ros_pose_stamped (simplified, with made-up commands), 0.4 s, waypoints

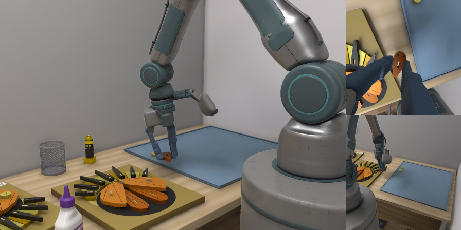R 439 138 80, -5 -16 -99, -31 -94 17, 25. Base. Camera -544 662 472, 86 -46 -24, -47 -88 0
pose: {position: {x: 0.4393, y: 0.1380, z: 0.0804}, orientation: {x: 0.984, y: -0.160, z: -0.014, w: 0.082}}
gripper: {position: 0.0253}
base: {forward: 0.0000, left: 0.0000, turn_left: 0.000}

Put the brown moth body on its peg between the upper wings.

pose: {position: {x: 0.4102, y: 0.2490, z: 0.0792}, orientation: {x: 0.996, y: 0.036, z: 0.000, w: 0.080}}
gripper: {position: 0.0194}
base: {forward: 0.0001, left: 0.0001, turn_left: 0.000}
